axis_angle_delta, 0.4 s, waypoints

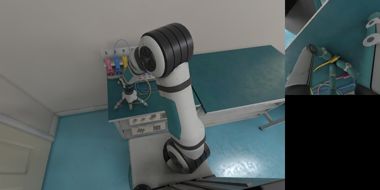R 456 184 5, 0 0 -100, 100 -5 0, 22, tips 0 -19 133, 113 -36 129, 11 16 133, -11 15 133, -113 -36 129. Base. Head -10 56. Camera 12 176 756, 55 -10 -83, -17 -99 0

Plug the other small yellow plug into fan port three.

position: 0.0 0.0 -0.8; gripper: 1.1; thumb: 0.0 0.6 0.0; index: 0.0 0.0 0.0; middle: -0.3 -0.4 0.0; ring: 0.3 -0.4 0.0; little: 0.0 0.0 0.0
base: 0.0 0.0 0.0
